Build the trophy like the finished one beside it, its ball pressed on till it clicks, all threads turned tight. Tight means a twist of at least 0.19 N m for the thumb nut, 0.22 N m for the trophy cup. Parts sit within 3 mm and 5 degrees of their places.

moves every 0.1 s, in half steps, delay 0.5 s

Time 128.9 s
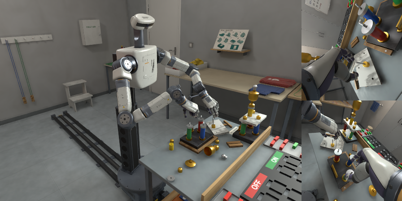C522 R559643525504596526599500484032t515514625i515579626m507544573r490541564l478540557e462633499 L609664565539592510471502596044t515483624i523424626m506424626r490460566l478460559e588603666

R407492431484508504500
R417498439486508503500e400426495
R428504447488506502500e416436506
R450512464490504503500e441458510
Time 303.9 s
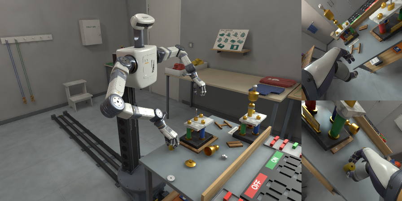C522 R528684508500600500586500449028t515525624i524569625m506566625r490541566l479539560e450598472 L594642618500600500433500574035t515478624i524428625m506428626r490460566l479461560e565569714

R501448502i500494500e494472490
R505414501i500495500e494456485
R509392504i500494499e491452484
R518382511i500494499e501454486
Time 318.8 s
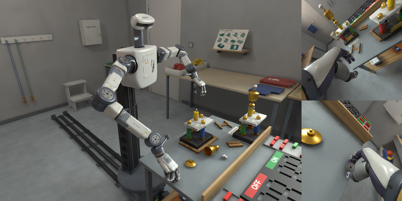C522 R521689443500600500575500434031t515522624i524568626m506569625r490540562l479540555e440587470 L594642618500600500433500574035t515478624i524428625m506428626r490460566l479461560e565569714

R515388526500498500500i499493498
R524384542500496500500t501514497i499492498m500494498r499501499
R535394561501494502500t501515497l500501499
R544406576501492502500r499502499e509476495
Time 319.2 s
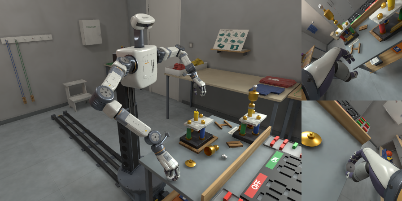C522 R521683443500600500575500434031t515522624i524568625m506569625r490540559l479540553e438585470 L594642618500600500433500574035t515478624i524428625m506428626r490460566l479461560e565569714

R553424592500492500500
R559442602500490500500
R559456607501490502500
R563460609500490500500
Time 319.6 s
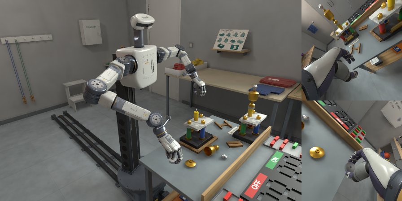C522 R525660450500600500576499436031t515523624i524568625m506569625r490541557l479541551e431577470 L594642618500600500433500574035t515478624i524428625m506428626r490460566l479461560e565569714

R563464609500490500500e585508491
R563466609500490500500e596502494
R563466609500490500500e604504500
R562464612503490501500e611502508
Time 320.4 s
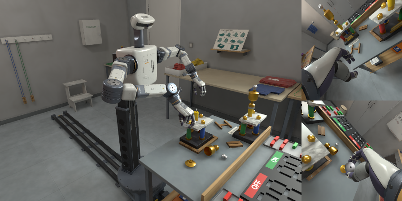C522 R547638491500600499584500446031t515523624i524568625m506569625r490543556l478542551e453575467 L594642618500600500433500574035t515478624i524428625m506428626r490460566l479461560e565568714

R546484584500492500500e585498536
R532494560
R519502533502498499500
R506502510
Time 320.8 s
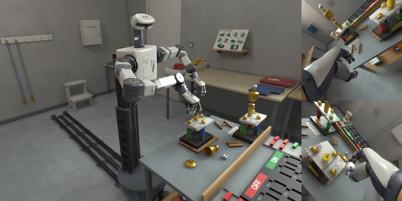C522 R560630515500600500588500452031t515523624i524568625m506569625r490543556l478542551e477576470 L594642618500600500433500574035t515478624i524428625m506428626r490460566l479461560e565568714

hold
hold
R500500500
R501508502
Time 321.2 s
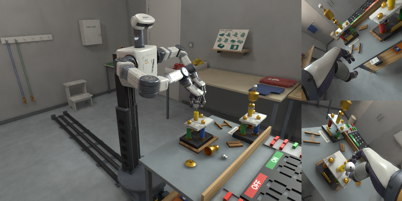C522 R571627534499600499590500457031t515523624i524568625m506569625r490543556l478542551e496575478 L594642618500600500433500574035t515478624i524428625m506428626r490460566l479461560e565569714

R503520498502500499500
R502528496
R501530497
R500530500
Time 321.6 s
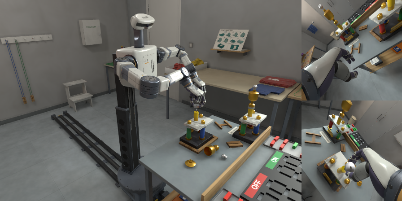C522 R571627534500600500591500458031t515523624i524568625m506569625r490543556l478542551e497576478 L594642618500600500433500574035t515478624i524428625m506428626r490460566l479461560e565568714

R501528502
R498520501
R500514500
hold
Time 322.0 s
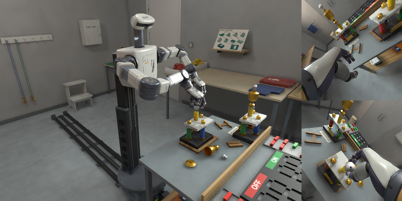C522 R572631534500600501591500458031t515523624i524568625m506569625r490543556l478542551e497578478 L594642618500600500433500574035t515478624i524428625m506428626r490460566l479461560e565568714

hold
hold
hold
Rt501511498i499494499m500495499
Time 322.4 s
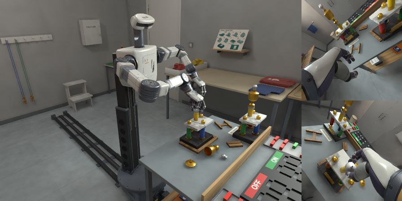C522 R571636534500600501591500458030t515523624i524567625m506569625r490543556l478542551e496581479 L594642618500600500433500574035t515478624i524428625m506428626r490460566l479461560e565568714

Rt500504500i500498500m500498500
Rt500499500i500501500m500501500
R499496498t500497500i500503500m500503500
R501480495502502499500t500495500i500505500m500505500
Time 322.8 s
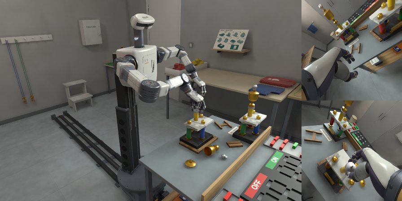C522 R571636534500600501591500458030t515523624i524567625m506569625r490543556l478542551e496581479 L594642618500600500433500574035t515478624i524428625m506428626r490460566l479461560e565568714

R504466484506504494500t500499500i500503500m500502500r500499502l500499501e487478489
R511468459514510488500t500494500i500508500m500507500
R517482433522518483500t500485500i500518500m500517500r500498506l501498505
R522502409531526478500m500516500r500500504l501499504
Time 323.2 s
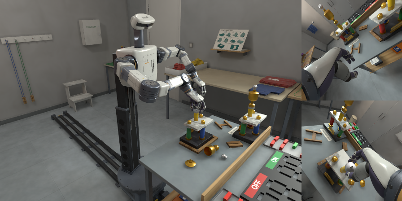C522 R572636534500600501591500458033t515521625i524569626m506570625r490543556l478542551e496581479 L594642618500600500433500574035t515478624i524428625m506428626r490460566l479461560e565568714

R526522396535530473500r500499503l500500505
R526542396536530470500r500500502l500499504
R524556401532528472500r500500502l500499504e434542494
R522574414529524474500r500500502e453544502
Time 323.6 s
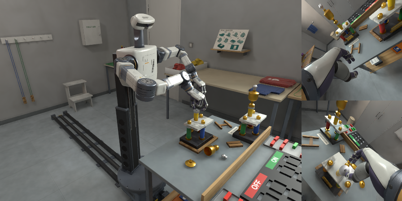C522 R574630528506600508588498453044t515517625i524575626m506576625r490542558l478541552e492579476 L594642618500600500433500574035t515478624i524428625m506428626r490460566l479461560e565569714

R519586429525520479500r500500502
R515600445519516485500r500500502
R511608459514512488500r500500502
R506604478508508493500l501500500
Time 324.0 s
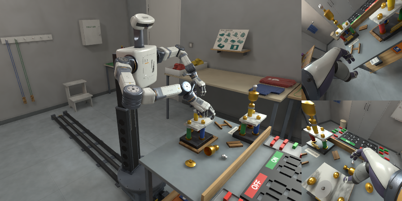C522 R580636508529591529575497434071t515504625i524590626m506590625r490541562l478539558e476585471 L594642618500600500433500574035t515478624i524428625m506428626r490460566l479461560e565569715

R504592491504504495500r500499501e508548526
R502570499
R500548500500502500500
R501524502
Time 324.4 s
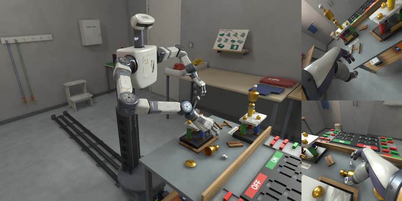C522 R584654494545581538566499425072t515503625i524590626m506590625r490541565l478539559e468596473 L594642618500600500433500574035t515478624i524428625m506428626r490460566l479461560e565569715

R500508500
hold
hold
hold
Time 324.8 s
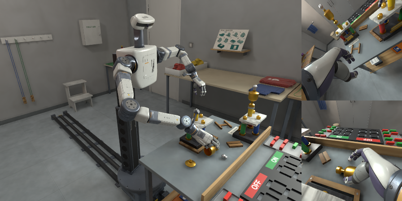C522 R585670492548578540564500423072t515503625i524590626m506590625r490540566l479539559e469606478 L594642618500600500433500574035t515478624i524428625m506428626r490460566l479461560e565568714

hold
R501520502
R501540502
R501546502
R500538500t500504500i500496500m500495500
R501526502
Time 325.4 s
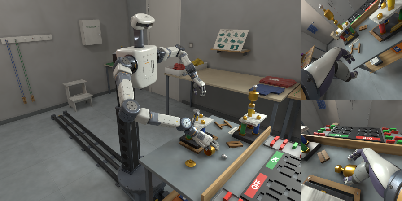C522 R585673492548579539563500422072t515503625i524590626m506590625r490540566l479539559e469608479 L594642618500600500433500574035t515478624i524428625m506428626r490460566l479461560e565568714

R500514500499500498500m500495500
Rt500503500i500496500m500495500
Rt500503500i500496500m500495500
Rt500503500i500496500m500495500
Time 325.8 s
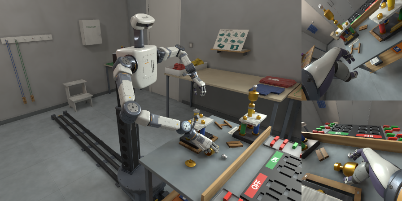C522 R585680492548579539563500423072t515503625i524590626m506590625r490540566l479539559e470612481 L594642618500600500433500574035t515478624i524428625m506428626r490460566l479461560e565568714

Rt500503500i500496500m500495500
Rt500504500i500495500m500495500
Ri500495500m500500501
R500496500t500499500i500494500m500501500
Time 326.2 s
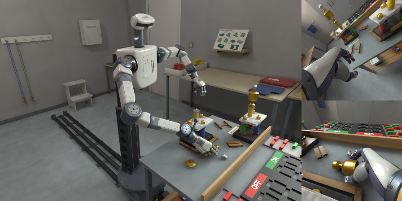C522 R585683492548578539563499423063t515507625i524586626m506584625r490540566l479539559e471614483 L594642618500600500433500574035t515478624i524428625m506428626r490460566l479461560e565568714

R500478500t500503499i499498499m500497499
R500452500t501514499i499494499m500492498r500501498l500500498e496468477
R500420500t502524496i499490498m500488497r500500497
R499396503498498501500t502527495i499487498m500486497l501500497
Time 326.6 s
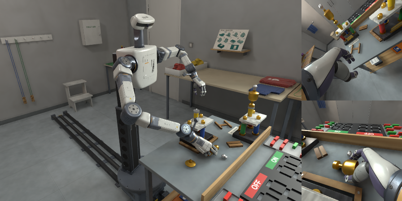C522 R585683492548578539563499423055t515510625i524580626m506579625r490540566l479539559e471614483 L594642618500600500433500574035t515478624i524428625m506428626r490460566l479461560e565568714

R498384508495494503500t501521495i499487498m500487497r500500497l501501497
R497376511490492503500t499495503i501499502m500499503r500500503l500500502e492428466
R495376519484486504500t498491504i501501502m500501503e498424469
R493378527476482507500t498492504i501501502m500500503e504426475
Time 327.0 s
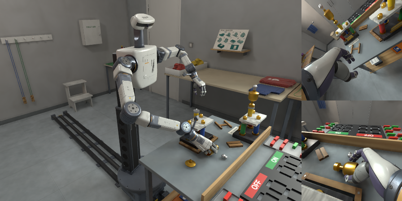C522 R585679492548578539563499423048t515513624i523576625m506577625r490540566l479539559e470611481 L594642618500600500433500574035t515478624i524428625m506428626r490460566l479461560e565569714

R492382539467474510500t499501501i500496500m500496500
R489388550459468512500t500504500i500495500m500495500
R486408561451464514500t500505500i500494500m500495500
R485426566445460517500t500504500i500495500m500496500
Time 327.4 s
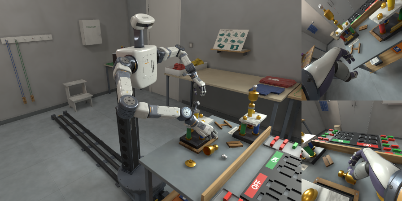C522 R585655493546580537566497425009t517538620i523562624m506562622r490540563l479539556e468598474 L594642618500600500433500574035t515478624i524428625m506428626r490460566l479461560e565568714

R485446566445458517500t500504500i500494500m500495500e549442504
R485460566444458516500t500504500i500494500m500495500e551444508
R483470567444458516500t500504500i500494500m500495500
R481476568443458517500t500504500i500495500m500495500
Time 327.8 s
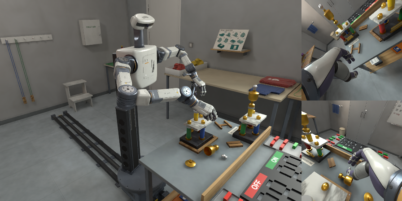C522 R583633499537589527576487436017t515530624i524563625m506562625r490540566l479539559e470583469 L594642618500600500433500574035t515478624i524428625m506428626r490460566l479461560e565568714

R480480566443460517500t500504500m500496500
R480482566444460516500t500504500
R483486563449462515500i500498499e564452535
R483490556453466515500t501511496i498494497m499494497r500500498l500500499e561454539
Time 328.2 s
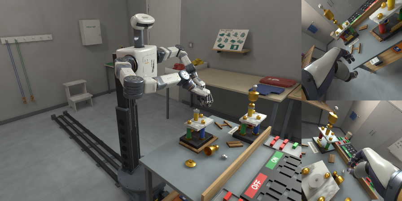C522 R578617513522597493594477474005t515536624i524555626m506556625r490540566l479539559e479571470 L594642618500600500433500574035t515478624i524428625m506428626r490460566l479461560e565569714

R487498542465474511500t502518492i497491496m499491495r500500497l501500497e545468530
R492506526478484506500t501513495i498494498m499493497r500500497l501501497
R497506511490492503500t501502499i500498499m500499499r500500497
Ri500498499m500499500r500500497l501500498
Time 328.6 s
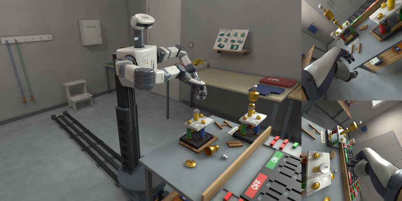C522 R574612526518589459598485512000t515540624i524551626m506551625r490540566l479539559e493562475 L594642618500600500433500574035t515478624i524428625m506428626r490460566l479461560e565569714

Rr500500497l500500498
Rt500503499r500501498
R499498498l500501499
R503490489508506498500
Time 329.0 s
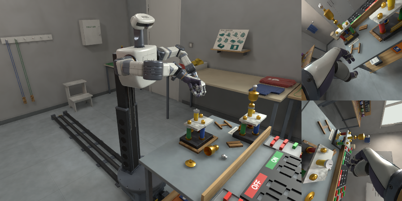C522 R571611535522577440594499533000t515543623i523550625m506549625r490540564l479539557e502555482 L594642618500600500433500574035t515478624i524428625m506428626r490460566l479461560e565568714

R506484478519514494500t500502499m500499499
R512488461533524490500t500493501i501508502m501509501r500500501l500500502
R516496447544532489500t500475502i502525503m501527502r500500504l501498503
R517502437552538486500t500464501i501536501m501538501r500499505l501498503
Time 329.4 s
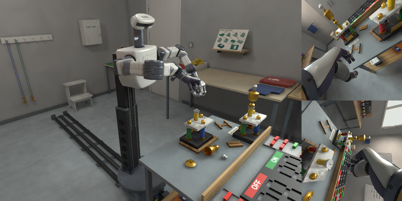C522 R571611535522577440594500534000t515542624i524550625m506550625r490540560l479540555e503555482 L594642618500600500433500574035t515478624i524428625m506428626r490460566l479461560e565568714

R518506435556540484500t500469500i499530499m500531499r500499504l500499503e436536469
R520510434556542484500i498519497r500500502
R520514434556542484500t500493499r500500501
R516520436556540484500l500500501
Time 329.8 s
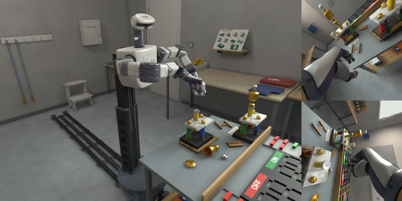C522 R572609531520583448597492524000t515541624i524551625m506551625r490541560l479540554e498557478 L594642618500600500433500574035t515478624i524428625m506428626r490460566l479461560e565568714

R515528434555540483500
R515542434555540483500e448544490
R516558436554540485500
R515580441549536486500
